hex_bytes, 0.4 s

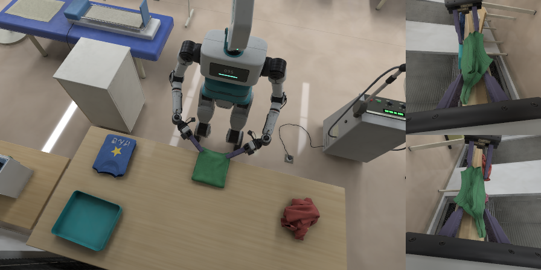R 23 1316 565, 62 16 -77, -7 -97 -25, 52. L 183 1318 525, -91 16 -38, 6 97 25, 53. Base. Camera 2100, 2 89 46, 100 -2 0

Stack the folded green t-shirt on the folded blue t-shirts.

8288117E7800800800BF18257F17DE800800800BE4800800800
